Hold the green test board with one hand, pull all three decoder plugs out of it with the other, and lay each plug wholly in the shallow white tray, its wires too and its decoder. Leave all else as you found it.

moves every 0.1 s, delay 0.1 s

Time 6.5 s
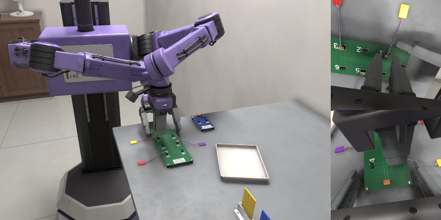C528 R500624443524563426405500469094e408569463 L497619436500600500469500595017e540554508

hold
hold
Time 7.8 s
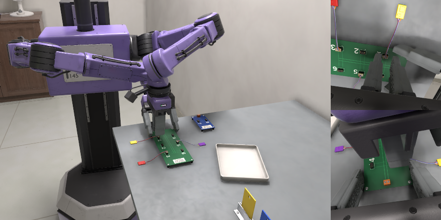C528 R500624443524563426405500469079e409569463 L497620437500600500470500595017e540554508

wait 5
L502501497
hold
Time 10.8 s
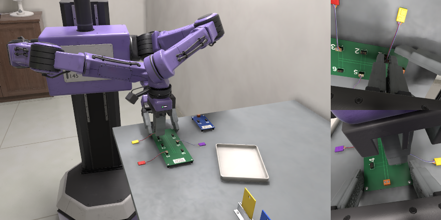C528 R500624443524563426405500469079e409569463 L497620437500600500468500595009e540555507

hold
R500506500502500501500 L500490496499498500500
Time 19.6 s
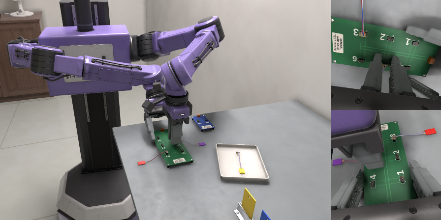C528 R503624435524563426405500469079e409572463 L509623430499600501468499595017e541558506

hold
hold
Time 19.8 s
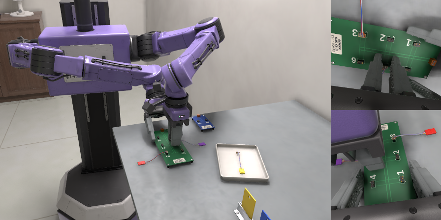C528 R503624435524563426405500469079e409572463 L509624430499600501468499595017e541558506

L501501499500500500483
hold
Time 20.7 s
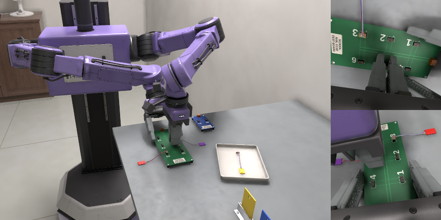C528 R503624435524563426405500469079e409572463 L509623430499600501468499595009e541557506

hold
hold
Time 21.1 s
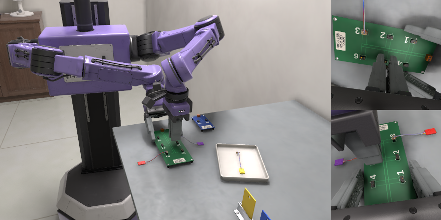C528 R503624435524563426405500469079e409572463 L509620430500600500468499595009e540556507

hold
L503491497498495502500
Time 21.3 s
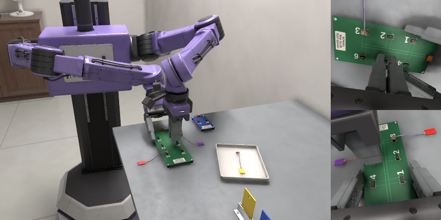C528 R503624435524563426405500469079e409572463 L509620430500600500468499595009e540556507

L504479495495490504500
L506468493492486506500
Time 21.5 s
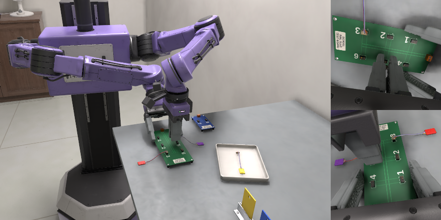C528 R503624435524563426405500469079e409572463 L509618429498600499465500594009e541556508

L507465492491484507500
L509465491491483507500
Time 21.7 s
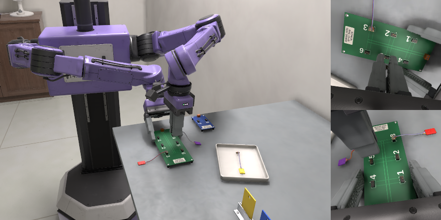C528 R503624435524563426405500469079e409572463 L510612428495600493457504590009e543555511

L512468491491482507500
L518475490491482507500
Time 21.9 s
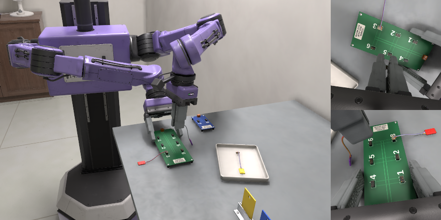C528 R503624435524563426405500469079e409572463 L511605427492599487447507584009e544555514

L523483489491482507500
L529492488491483507500
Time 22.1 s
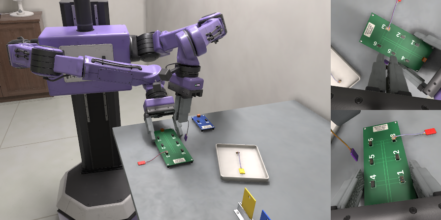C528 R503624435524563426405500469079e409572463 L515601426489597480437509577009e546556517

L533497487490483506500
L536501487490482506500
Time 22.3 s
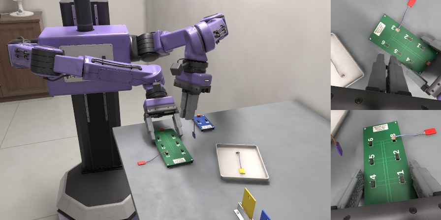C528 R503624435524563426405500469079e409572463 L520599424488596473429510569009e547558519

L537502487490482507500
L537502487491482507500
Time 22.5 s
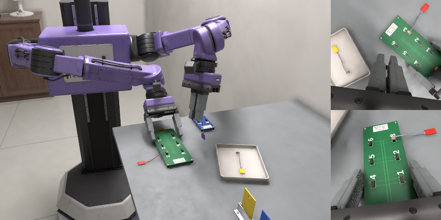C528 R503624435524563426405500469079e409572463 L526599422488593466421512560009e549561522

L537502487491482507500
L537502487491482507500
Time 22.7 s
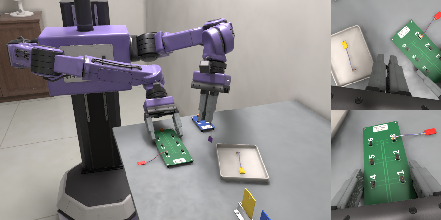C528 R503624435524563426405500469079e409572463 L533599419487590459414511550009e551563524

L537502487490482507500
L537502487490483507500
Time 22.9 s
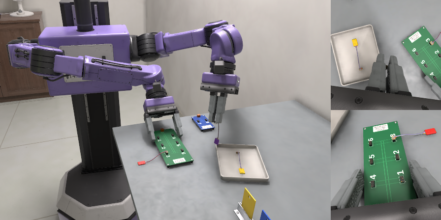C528 R503624435524563426405500469079e409572463 L539599417488587453409509540009e552565526

L537502488490483506500
L538501488490482506500
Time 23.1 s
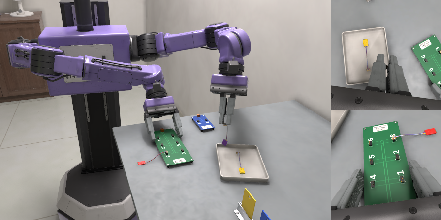C528 R503624435524563426405500469079e409572463 L546599415490584446405507529009e553567528

L538502488491482506500
L534501489492484506500
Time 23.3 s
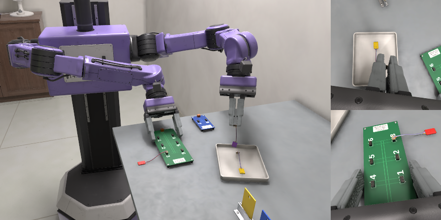C528 R503624435524563426405500469079e409572463 L552599414493580440402505518009e553568529

L529501491493487505500
L519502494495491503500
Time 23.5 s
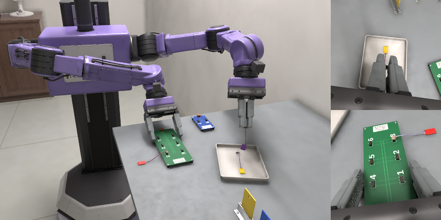C528 R503624435524563426405500469079e409572463 L558599412496577436400502508009e553569529

hold
hold
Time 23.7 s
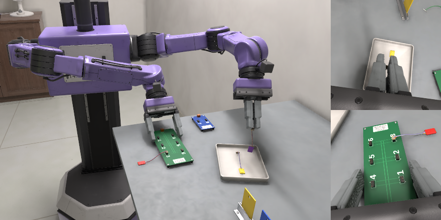C528 R503624435524563426405500469079e409572463 L562599411499574433400500502009e554570530

hold
hold
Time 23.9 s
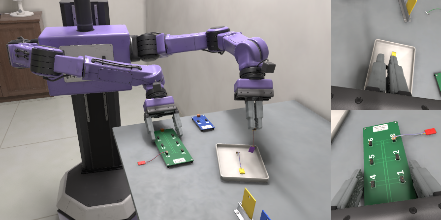C528 R503624435524563426405500469079e409572463 L562599411499574433400501502009e554570530

hold
L501501498
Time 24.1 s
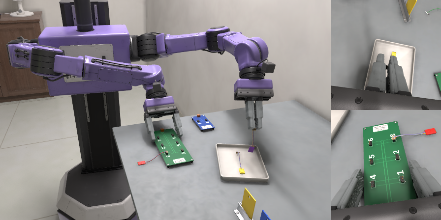C528 R503624435524563426405500469079e409572463 L562599411499574433400501502009e554570530

hold
L501507499
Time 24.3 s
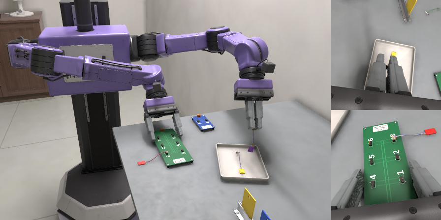C528 R503624435524563426405500469079e409572463 L562599411499574433400500502009e554570530

L501516500
L501526496
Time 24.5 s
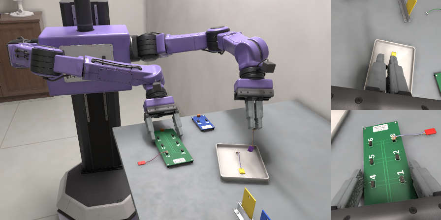C528 R503624435524563426405500469079e409572463 L562600411499574433400501502009e554570530

L501530486
L500532477
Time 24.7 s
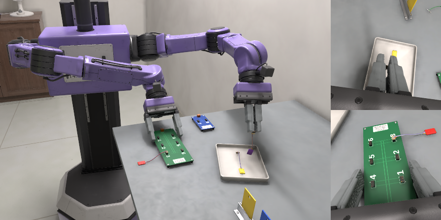C528 R503624435524563426405500469079e409572463 L562604411499574433400500502009e554571529

L500532471
L500531471
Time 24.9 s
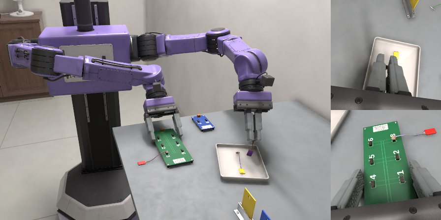C528 R503624435524563426405500469079e409572463 L562610406499575433400500502009e553571524

R500511499 L501531473
L501528479
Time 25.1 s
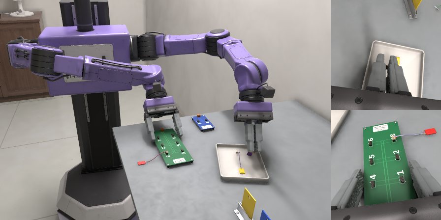C528 R503624435524563426405500469079e409572463 L561615401499575433400500502009e551572519

L501525485
L501518491
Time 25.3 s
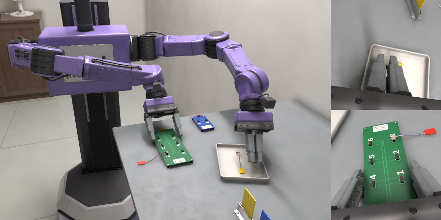C528 R503624435524563426405500469079e409572463 L562620398499575433400500502009e550573516

hold
hold
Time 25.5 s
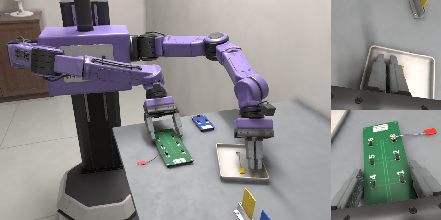C528 R503624435524563426405500469079e409572463 L561623396499574433400501502009e550574515

hold
hold
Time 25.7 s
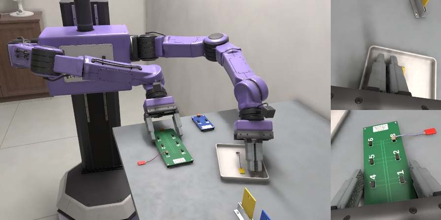C528 R503624435524563426405500469079e409572463 L561623396499574433400501502009e550574515

hold
L501503498
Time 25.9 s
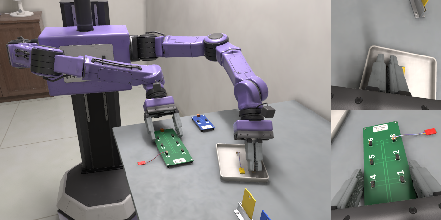C528 R503624435524563426405500469079e409572463 L561623396499574433400501502009e550574515

hold
hold
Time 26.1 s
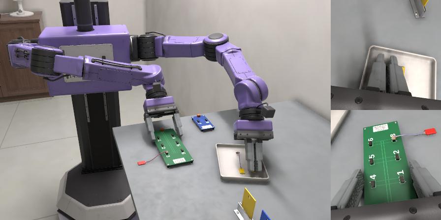C528 R503624435524563426405500469079e409572463 L561623396499574433400501502009e550574515

hold
L501503499500500501510
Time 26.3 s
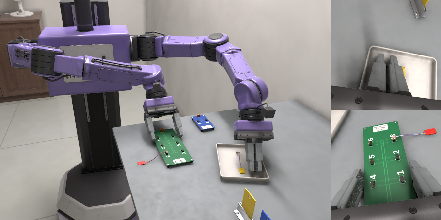C528 R503624435524563426405500469079e409572463 L561623396499574433400501502009e550574515

L501503499500500501508
hold
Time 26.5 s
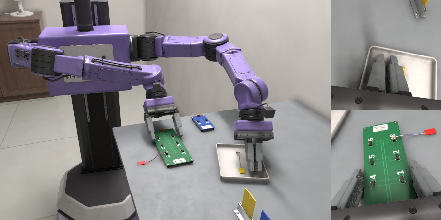C528 R503624435524563426405500469079e409572463 L561623396499574433400500502019e550574515

hold
hold
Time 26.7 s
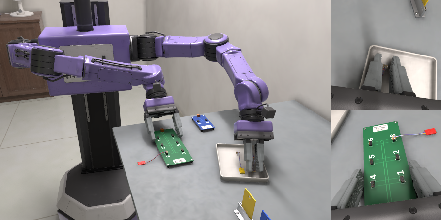C528 R503624435524563426405500469079e409572463 L562623396499574433400500502017e550574515

hold
L500490499502503499500
L498480500504506497500
L489476501506511496500
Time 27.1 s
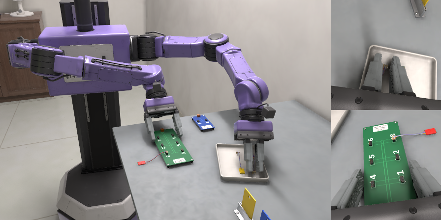C528 R503624435524563426405500469079e409572463 L561621397498575434400501504017e550573515

L480482504508515494500
L472491506510518493500
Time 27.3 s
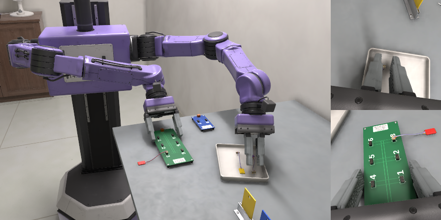C528 R503624435524563426405500469079e409572463 L559617397496577437401503511017e549571514

L468498507510518493500
L466502508510518493500
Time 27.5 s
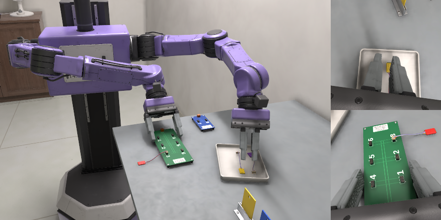C528 R503624435524563426405500469079e409572463 L554615399493581442403507522017e548569513

L465504508510518493500
L466503508510519493500
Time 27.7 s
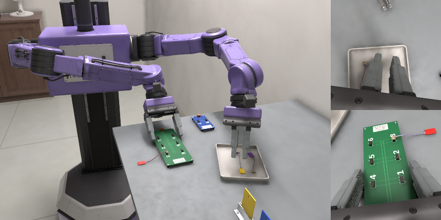C528 R503624435524563426405500469079e409572463 L547615400490585448406510534017e547567512

L465504508511519493500
L466503509511518493500
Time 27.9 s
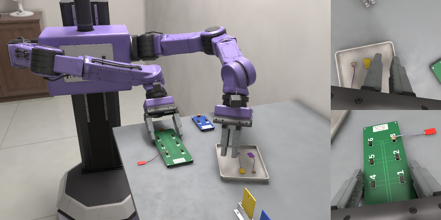C528 R503624435524563426405500469079e409572463 L541615402488588454412512545017e546565510

L466503509511518493500
L467503509510518493500
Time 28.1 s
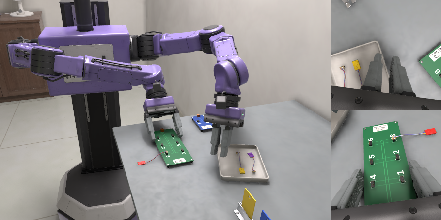C528 R503624435524563426405500469079e409572463 L534615404488592462418512556017e544563508

L467503508510519493500
L467503508510518493500
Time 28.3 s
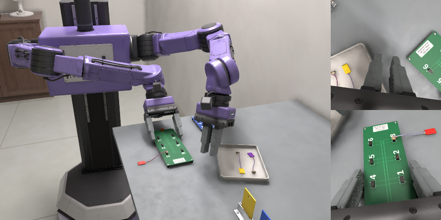C528 R503624435524563426405500469079e409572463 L528615406488594469425512565017e542562505

L466502508510518493500
L467502509510518493500
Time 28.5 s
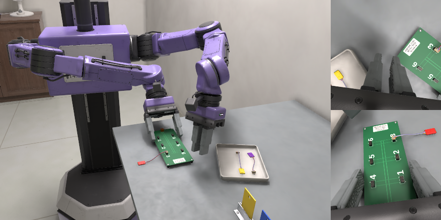C528 R503624435524563426405500469079e409572463 L522616407490596476434512574017e539559503

L468502509511519493500
L468502509511519493500
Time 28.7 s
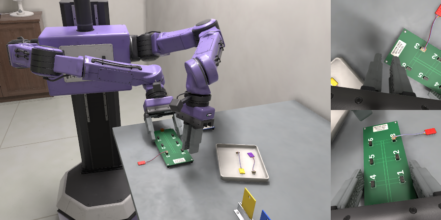C528 R503624435524563426405500469079e409572463 L516616409492598483443510582017e536557500

L468502508510518494500
L470508510509516494500
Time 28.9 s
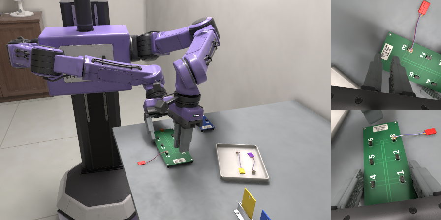C528 R503624435524563426405500469079e409572463 L510616411495599490454506589017e532556497

L475513512508513495500
L484518510505509497500
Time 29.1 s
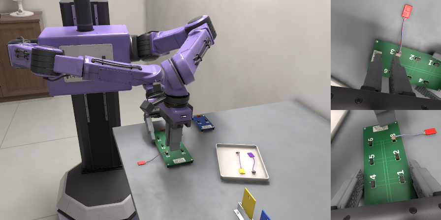C528 R503624435524563426405500469079e409572463 L504617413498600496463503593017e530555495

L492517506
L498516502
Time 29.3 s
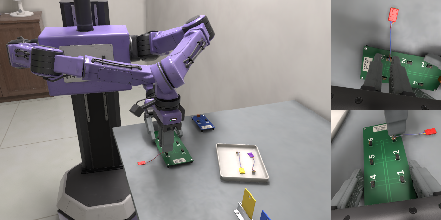C528 R503624435524563426405500469079e409572463 L501620415500600499468501595017e529555494

L500513500
L501509499
